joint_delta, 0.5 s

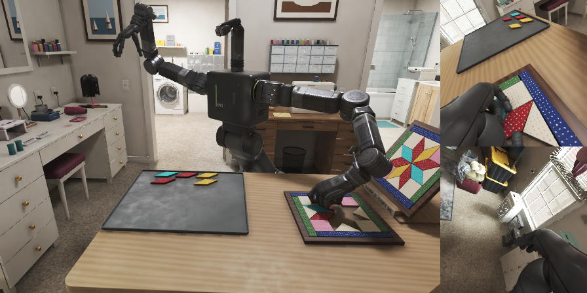R joints 133 69 -68 97 95 -115 29, 342 -392 475, 0 0 -100, 100 0 0, 96, tips 15 -12 123, 21 106 124, 4 106 125, -13 107 122, -28 104 102. L joints 97 101 -118 74 136 -77 -86, 232 581 11, -19 -16 -97, -65 76 0, 21, tips 17 -22 107, 17 -71 108, 6 -45 65, -10 -42 58, -22 -41 52. Torso joints 293. Base. Camera 1058 851 514, -69 -63 -35, -67 74 1

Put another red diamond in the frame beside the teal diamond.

L500500500500500500500505t500503500i500497500m500500500r500501501l501501501 B500500500
